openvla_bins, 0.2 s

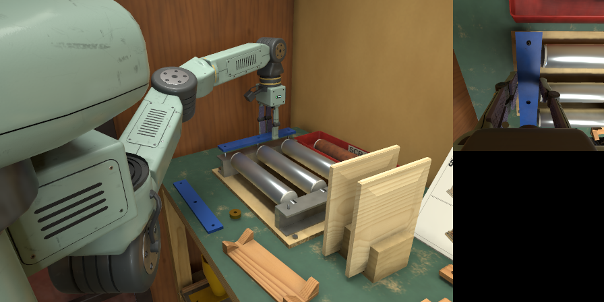R 137 -62 1005, 6 90 42, 45 36 -82, 39. Base. Camera 477, -6 -90 -42

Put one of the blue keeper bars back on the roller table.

128 131 129 127 127 128 64 128 128 128
